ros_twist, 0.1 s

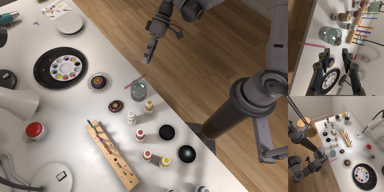R 421 -108 167, 26 67 -69, 20 66 72, 32. Camera 399 363 762, 2 -45 -89, -99 -11 3

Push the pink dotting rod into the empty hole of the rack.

twist: {linear: {x: 0.029, y: -0.106, z: -0.133}, angular: {x: -0.28, y: -1.09, z: 0.91}}
gripper: {position: 0.032}
